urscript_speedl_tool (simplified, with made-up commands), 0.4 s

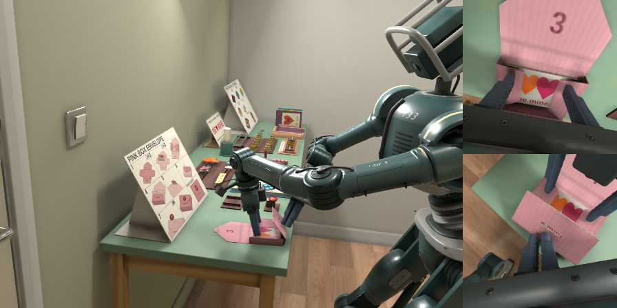R 187 550 1155, -42 86 -29, -68 -9 73, 6. L 99 568 1163, 25 97 -2, 7 0 100, 75. Base. Camera 597, 1 29 96, 100 -4 0

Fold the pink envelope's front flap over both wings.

right: speedl(in_tool([0.009, 0.011, -0.002, -0.39, -0.05, 0.87]), a=5)
right: rq_move(116)
left: speedl(in_tool([0.000, 0.000, 0.000, 0.00, 0.00, 0.00]), a=5)
left: rq_move(82)
set_base([0.000, 0.000, 0.000])
